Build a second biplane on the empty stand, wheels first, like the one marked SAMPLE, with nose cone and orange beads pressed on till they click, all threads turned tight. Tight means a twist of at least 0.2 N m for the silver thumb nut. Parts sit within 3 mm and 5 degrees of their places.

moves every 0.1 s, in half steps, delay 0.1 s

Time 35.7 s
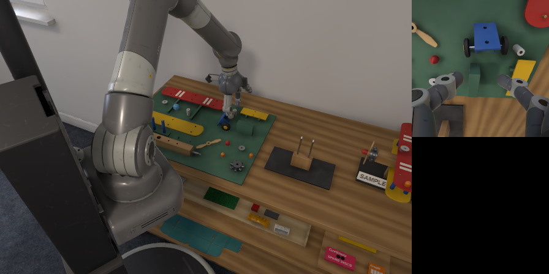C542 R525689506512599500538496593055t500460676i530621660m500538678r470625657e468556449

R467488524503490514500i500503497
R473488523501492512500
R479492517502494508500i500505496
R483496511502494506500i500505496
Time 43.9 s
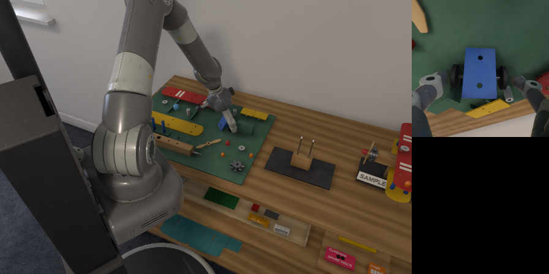C542 R521707508530595512467498594103t500436676i530624657m500562678r470624657e464562454

hold
hold
Rt500505500m500496500
Rt500512500m500488500
hold
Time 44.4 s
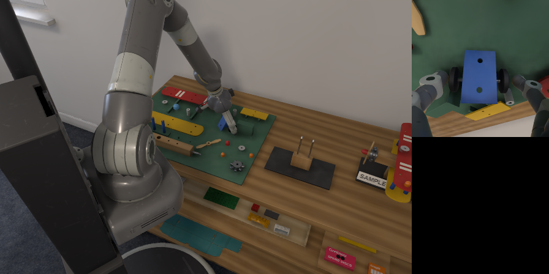C542 R521708508530595513467498594103t500436676i530624657m500562678r470624657e464562454

Rt500501500m500498500
Rt500504500i500496503m500492500r500497503
Rt500510500i500494505m500483499r500493506
Rt500514499i500492506m500478498
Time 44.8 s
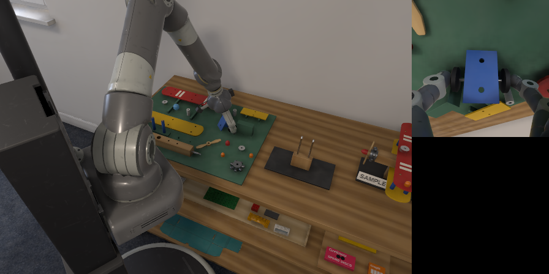C542 R521708508530595513467498594090t500442676i530624657m500556678r470624658e464562454

Ri500492506r500492506
Rt500517498i500492506m500476497r500492506
Ri500492505r500492506
Ri500492505r500492505
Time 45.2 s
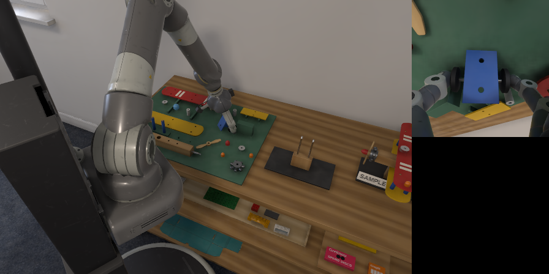C542 R521708508530595513467498594086t500444676i530614664m500554678r470615665e464562454

Ri500492505r500492505
Ri500493504r500493504
R500496500i500494504r500492504
R500490500i500494504
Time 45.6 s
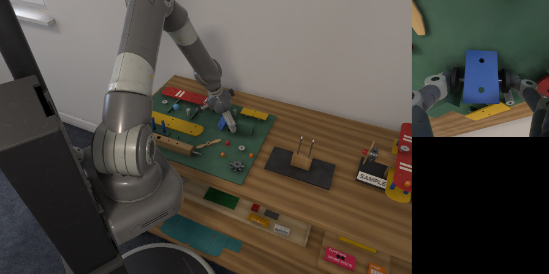C542 R521708508530595513467498594086t500444676i530604671m500554678r470605672e464562454

R500484498i500494503r500494503
R500476498i500493504r500494503
R500468500
R500468500
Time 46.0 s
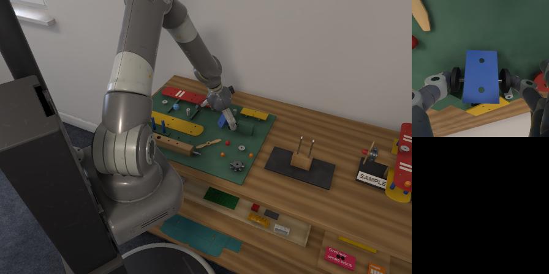C542 R521704508530595513467498594086t500444676i530597675m500554678r470597675e464560452

R500470500
R502478500
R500486500
hold
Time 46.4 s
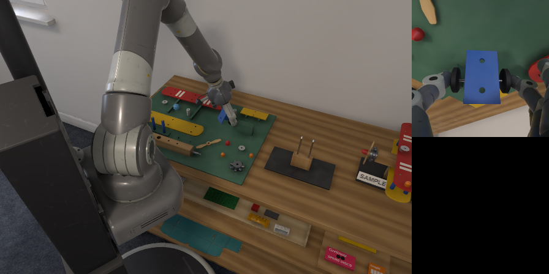C542 R521698508530595513467498594086t500445676i530595676m500554678r470595676e463556449

R500498500
hold
hold
R506490494496494500500
R515480487490486500500
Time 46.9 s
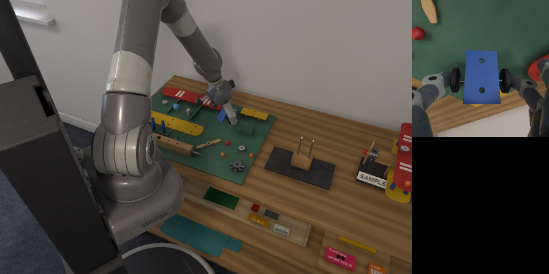C542 R521698508530595512466498594086t500445676i530595676m500554678r470595676e463555449

R527470477484474499500
R538462468476462499500e531480475
R550456458470454499500e535480472
R556456453466446498500e539482472
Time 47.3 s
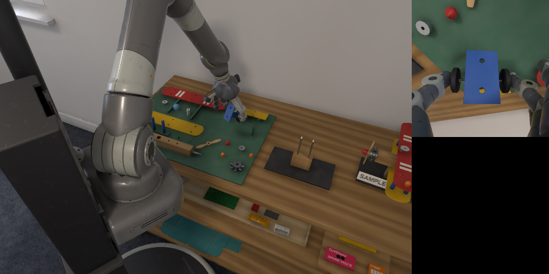C542 R528690501529596505445512583086t500445676i530595676m500554678r470595676e468552445

R559460449464444498500
R559464449464444500500
R556468451464446500500
R556470451466448498500
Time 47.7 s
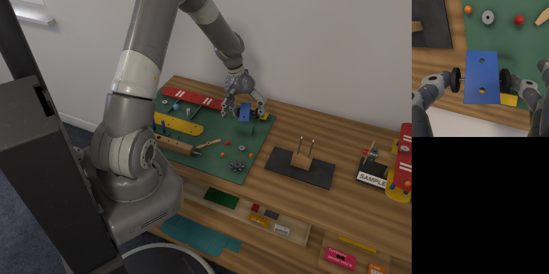C542 R541682490530595492416530545086t500445676i530595676m500554678r470595676e477548438

R554472451468448500500
R554472451468450500500
R554476453466450500500
R554478453466450500500
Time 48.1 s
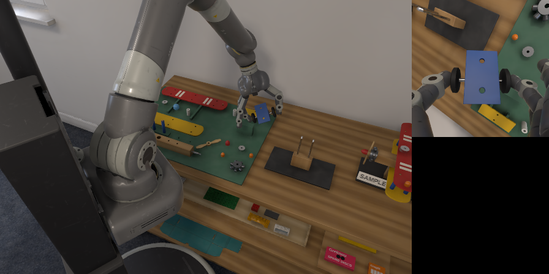C542 R553675478535592482407536500086t500445676i530595676m500554678r470595676e482546434

R554480451466450500500
R557480447464450500500
R559482445462450500500
R559486447460450500500e506504502
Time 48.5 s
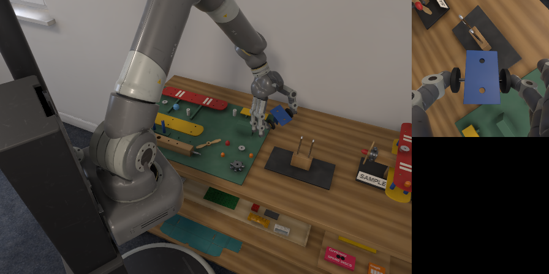C542 R564671468542587474413530460086t500445676i530595676m500554678r470595676e486545431

R561494445458450500500e506508508
R561504445458450500500e510512510
R552516450464458498500e509518514
R542522460470466499500e507520518
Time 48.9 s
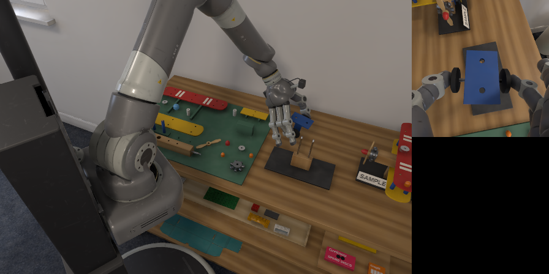C542 R578669456553578466437510423086t500445676i530595676m500554678r470595676e488547432

R527522473480478497500
R515520485488488497500
R506510492
hold
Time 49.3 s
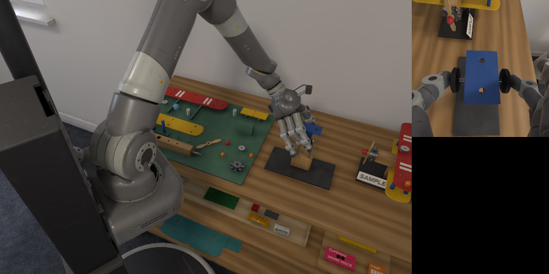C542 R585674449560571464453496412086t500445676i530595676m500554678r470595676e490551435

hold
R500506500
R500514500
R500522500
R498528500
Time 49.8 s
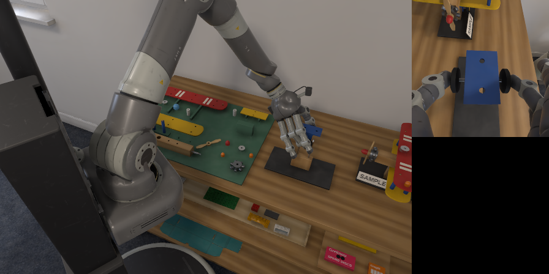C542 R585676449560571464453496412086t500445676i530595676m500554678r470595676e490552437

R498532500
R500532500
R500524500
R500514500
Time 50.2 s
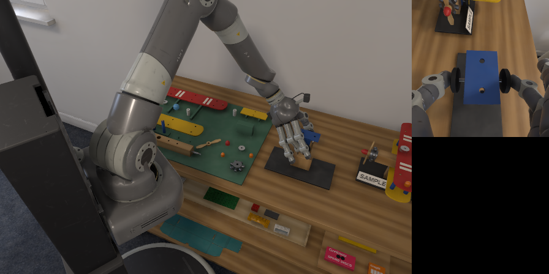C542 R585683449560571464452496412086t500445676i530595676m500554678r470595676e491556440

R500508500
R500506498
hold
R500502500
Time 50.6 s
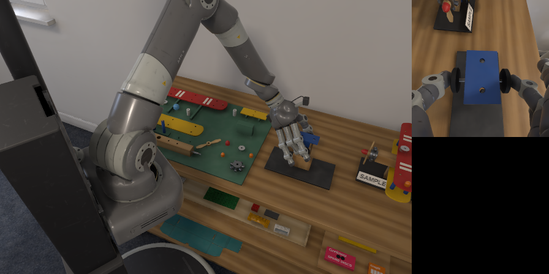C542 R585685449561571464453496412086t500445676i530595676m500554678r470595676e492558441

hold
hold
R500500500500500502500
R500502498
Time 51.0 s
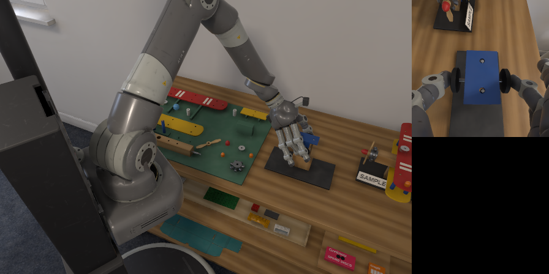C542 R585685449560571464453496412086t500445676i530595676m500554678r470595676e492558441

hold
R500502500
R500504500
R500506500
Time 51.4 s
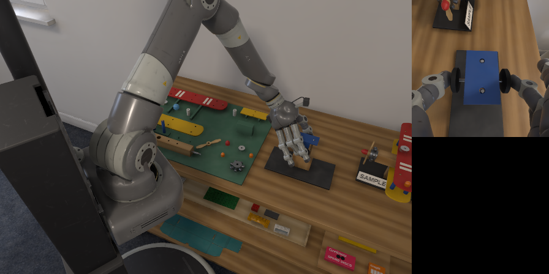C542 R585686449560572464453496412086t500445676i530595676m500554678r470595676e492558441

R500506500
R500504500
R500504500
hold
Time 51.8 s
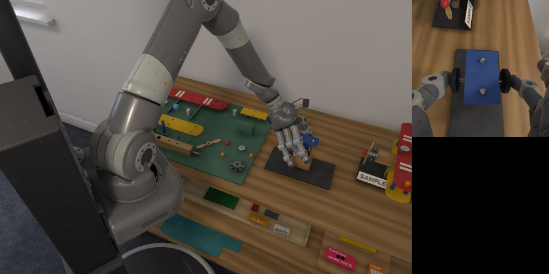C542 R585687449560572464453496412086t500445676i530595676m500554678r470595676e493559441

hold
hold
R500502498
R500504498
R500510500
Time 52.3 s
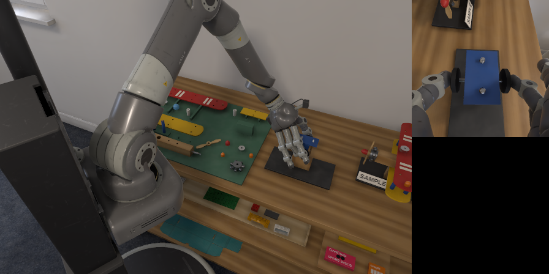C542 R585688449560572464453496412086t500445676i530595676m500554678r470595676e493559442

R500516500
R500522500
R500528500
R500532500
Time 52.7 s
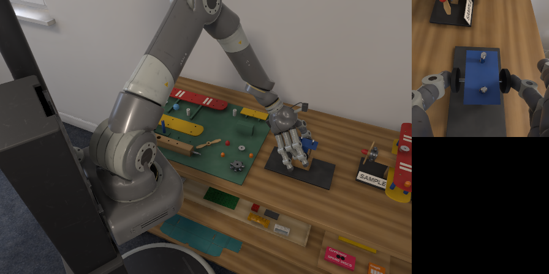C542 R585692449560572464453496412086t500445676i530595676m500554678r470595676e494562443

R500532500
R500532500
R500534500
R500532500
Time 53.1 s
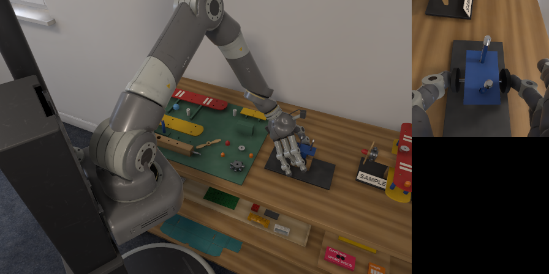C542 R585699449560572464452496412086t500445676i530595676m500554678r470595676e495567446

R500530500
R500524500
R500518500
R500510500
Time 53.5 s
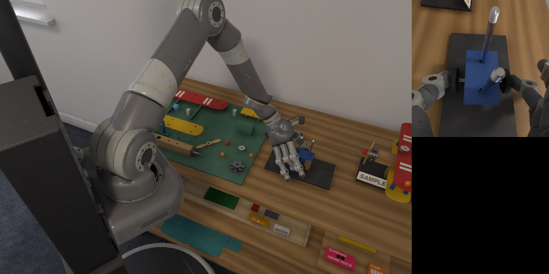C542 R585705449560572464453496412086t500445676i530595676m500554678r470595676e496572449

R500506500
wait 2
Rt500508500m500487499
Rt500499500m500499500
Rt500498500m500501500
Rm500501500
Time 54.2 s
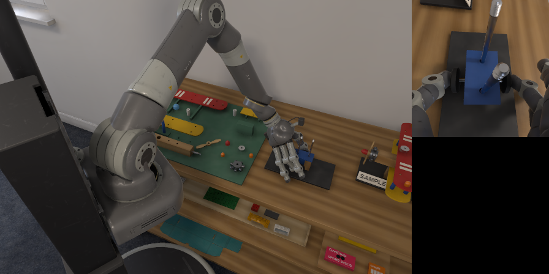C542 R585706449560572464453496412087t500444676i530595676m500555678r470595676e497573450

R498500500
R496496500
R492492504
R486484507
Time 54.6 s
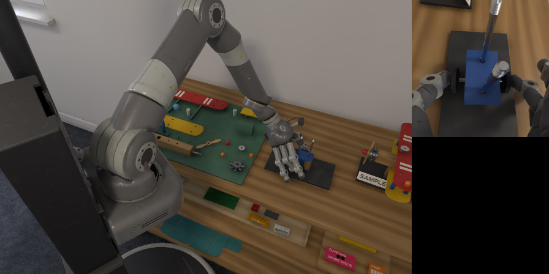C542 R585706449560572464453496412091t500442676i530595676m500556678r470595676e496573450

R479474513
R473466517
R471464517t500497500i500510495m500505500r500510495
R471466517t500494500i500517491m500507500r500517491
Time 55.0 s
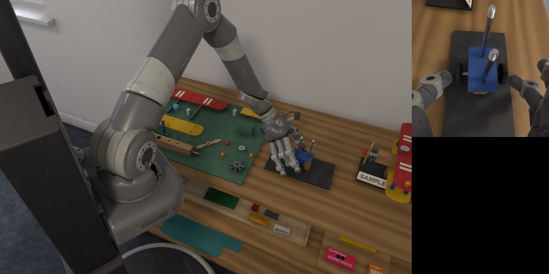C542 R580701452560572465453496412091t500442676i530595676m500556678r470595676e493568448

R477472515i500523486r500517490
R486480509500500500500i500519487r500516490
R492490504i500510492r500512491
Rt500498500i500506495r500511491
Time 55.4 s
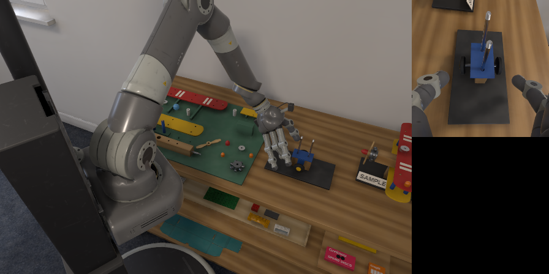C542 R575695455560572465453496412102t500437676i530617664m500562678r470613667e489563447

Ri500505496r500507494
Ri500505496r500504496
Ri500504496r500503498
Rt500498500m500502500
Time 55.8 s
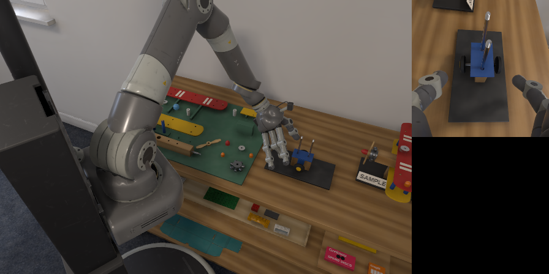C542 R575694455560572465453496412104t500435676i530622659m500563678r470623658e489562447

Rt500491502m500508501
Rt500483502m500518501
Rt500479501m500524500
Rt500482500m500520499
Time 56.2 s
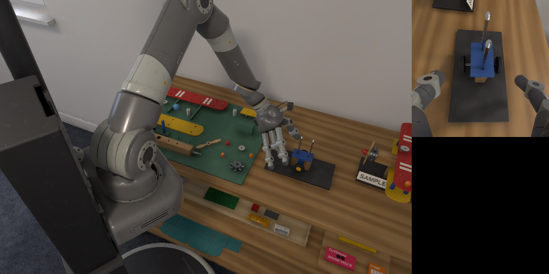C542 R575694455560572465453496412113t500431677i530624657m500567679r470625657e489562447

Rt500488499
hold
Rt500496498
Rt500497499
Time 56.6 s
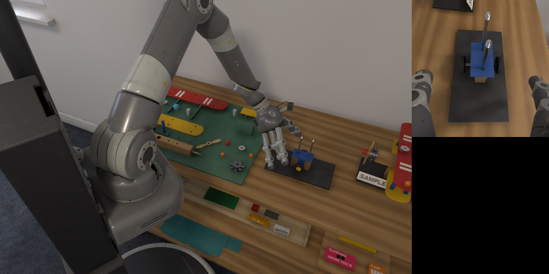C542 R575694455560572465453496412152t500410677i530625657m500591678r470625657e489563447

R496498502502502500500t500506499m500491500
R492494504506506500500t500511499m500488500
R484492509512514499500m500489500
R473490515518522497500t500509499m500490499
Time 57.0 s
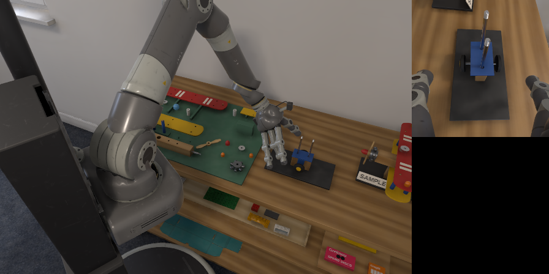C542 R574694455559573465451498413145t500414677i530625657m500583679r470625657e489562446

R463490520524528497500t500508500m500489500
R457494522530534495500t500507500m500489500
R455496522530538495500t500507500m500488500
R455498524530538495500t500507500m500488500
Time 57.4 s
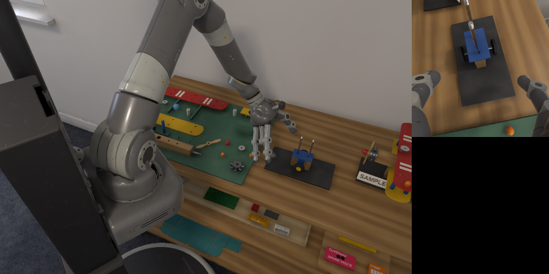C542 R567692459555576466437512424125t500423676i530625657m500572678r470625657e486558444

R455502524528536497500t500507500m500489500
R457502522528536497500t500507500m500488500
R459502522526536497500t500508500m500488500
R457504522524536497500t500509500m500488498
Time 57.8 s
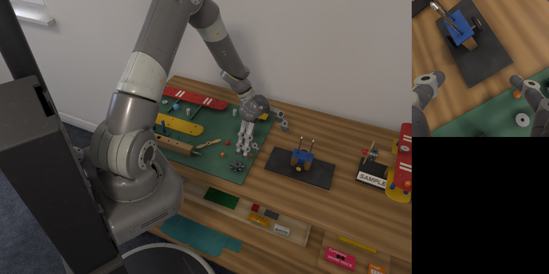C542 R556692465548583470417532454102t500432676i530625657m500557678r470625657e483555443

R457504522524536499500t500510500m500488492
R459504522524536499500t500510500m500495497
R461502522522536499500t500509500m500496494e484494501
R459504522522536499500t500509500
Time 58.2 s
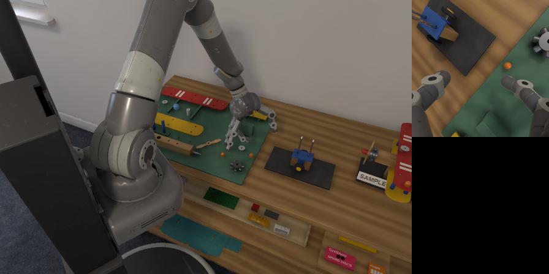C542 R547693469542587473410539482079t500440676i530625657m500543674r470625657e480553443

R459504522522536499500t500510497
R459506520520536501500t500509493m500500499
R459506520520538501500t500502500i500498502m500496499r500498501
R457506522520540501500t500502497i500501500m500501500r500499500
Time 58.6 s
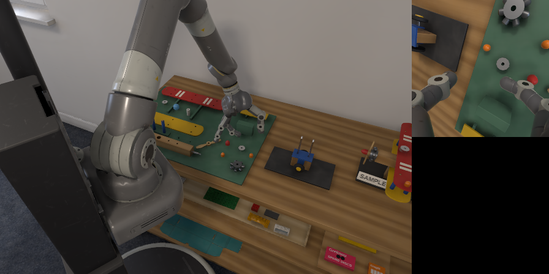C542 R537694475535591478410540519065t500452674i530625657m500541670r470625657e477552443

R457506522518540501500t500502500i500500501m500498500
R457506522518540501500t500507498i500497503m500495499r500498502
R457506524518542503500t500503496i500499500m500501500r500502499
R455506524520544503500t500503499i500499501m500497499r500500501
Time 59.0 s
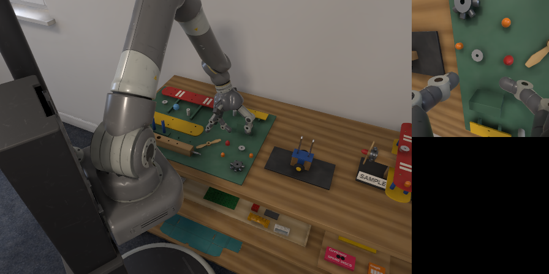C542 R527696480529594481422535552060t500455672i530624658m500539670r470623657e474552444

R453506524518544503500t500499497i500501499m500504501r500502499
R451506524518546505500t500499497i500504496
R451508526518546505500i500503497
R453508526516548505500i500503497
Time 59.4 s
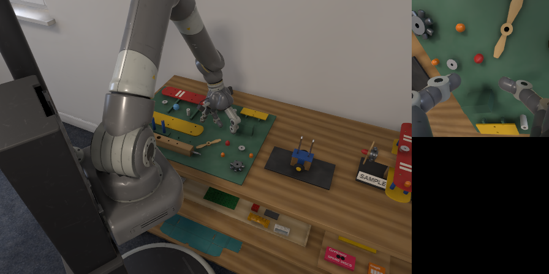C542 R516697486521597486445524580059t500458669i530622659m500539670r470624658e471552444

R451508526514548505500i500504496
R451508526514548507500r500502498e480504507
R451508526514550507500
R449508526514550507500i500503497
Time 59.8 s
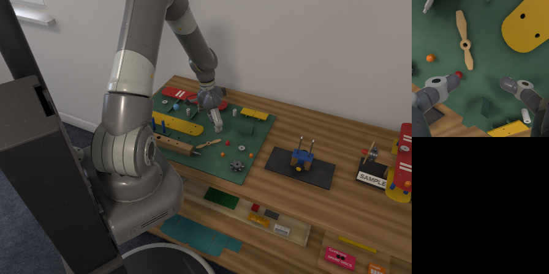C542 R505699492514599490479512597060t500457667i530622660m500541670r470623658e466553446

R449510526512550509500
R451510526512550509500
R453508526510546508500
R459506522508540508500i500503497
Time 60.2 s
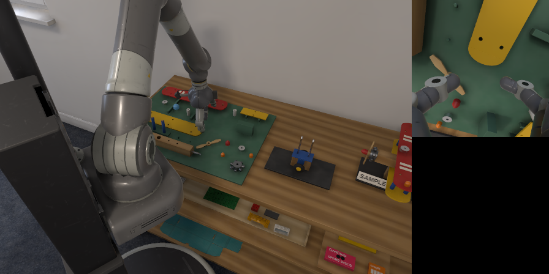C542 R493701498506600496518503598060t500457667i530621660m500541670r470623659e462554448

R469506517506532506500
R478504509504522504500
R488502505504512502500i500503497
R496500502
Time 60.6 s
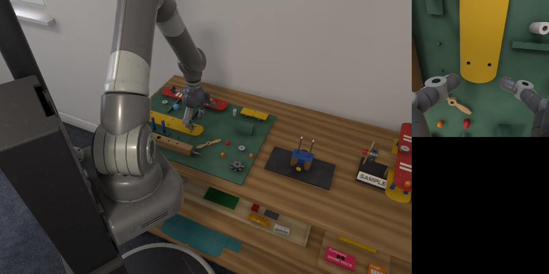C542 R486703502501600499543501590060t500457667i530620661m500541670r470623659e460555449

Ri500503497
Ri500503497
Ri500503497
R500504500i500503497
R500510500
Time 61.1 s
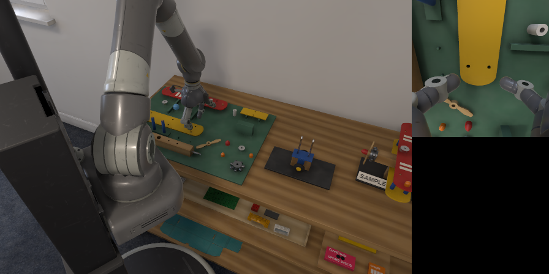C542 R485703502500600500544500590060t500457667i530617663m500541670r470623659e460554448

R500520498
R502530498
R502534500i500506495
R500532500
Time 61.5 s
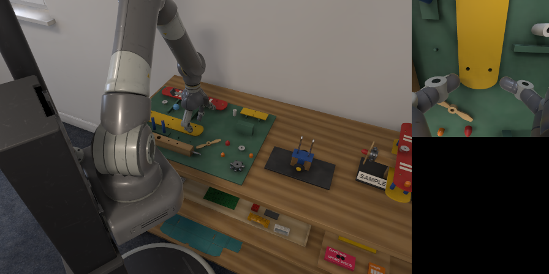C542 R485706502500600500544500590061t500457667i530616665m500541670r470623659e461557451

R498526500
R500514500i500505496
R500512500t500504495i500507494m500496492r500502498
R500516500t500505493
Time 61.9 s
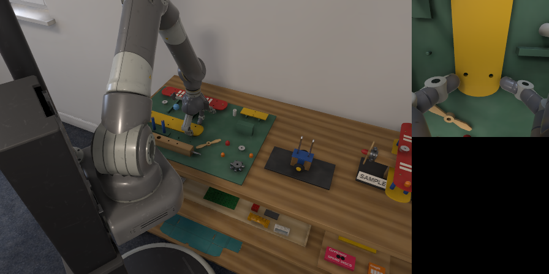C542 R485712502500600500544500590060t500457667i530619662m500541670r470623659e462560453

R500516500m500497496
Rt500505496m500501504
hold
R500506500
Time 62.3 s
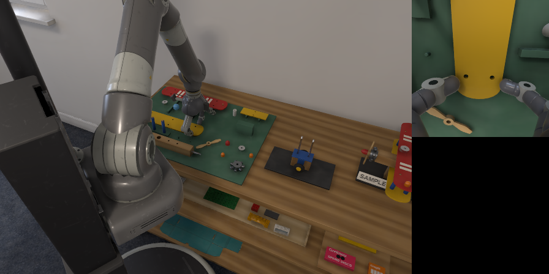C542 R485713502500600500544500590056t500459660i530625657m500538664r470622659e462561454

R500502500t500503504i500499501m500493497r500502498
R500500502t500505505i500496503m500491496r500499501
R500498502i500494505r500497502
R500496500t500505501i500494505m500492496r500496503
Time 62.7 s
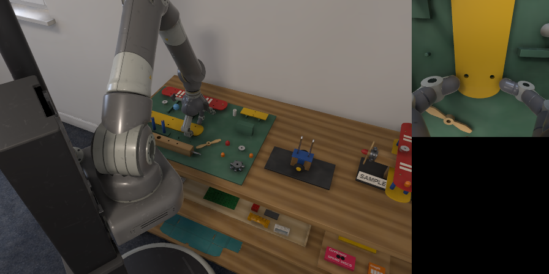C542 R485712502500600501544499590057t500458663i530624658m500538665r470621660e462560453

R500498500t500506499i500492506m500491496r500495504
R500498500t500507498i500492506m500491496r500492506
Ri500492506m500490497r500492506
Rt500508498i500492505m500489497r500492506
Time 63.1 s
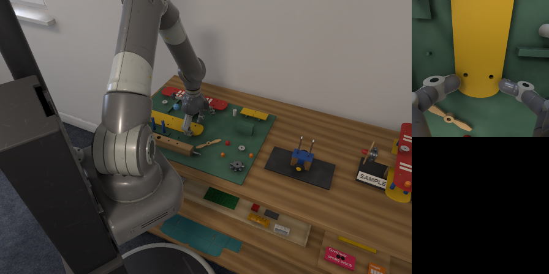C542 R485712502500600500544500590056t500458665i530615665m500537663r470616664e462560453

Rt500509497i500492505r500493505
Ri500492505
Ri500492505r500498501
R502498498i500493504
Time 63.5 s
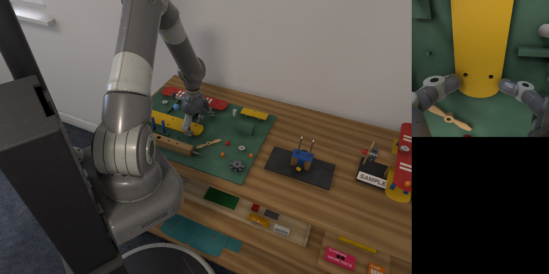C542 R485712502500600500544500590056t500458665i530607670m500537663r470608670e462560453

R504498496r500499500
R506498494r500497501
R508496492500502500500i500497501r500496502
R515496489500504500500r500494503
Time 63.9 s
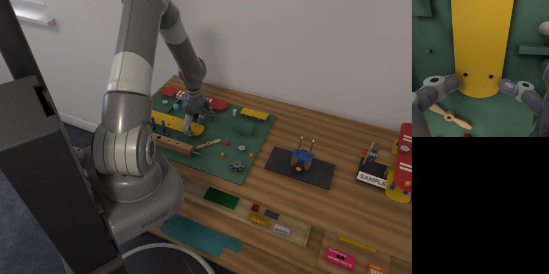C542 R486711502500600500544500590056t500458665i530600674m500537663r470605672e462559452

R521498483500506502500i500497501r500494503
R523498481500506502500i500497501
R523498483500506500500r500496502
R521500483500506500500r500496502
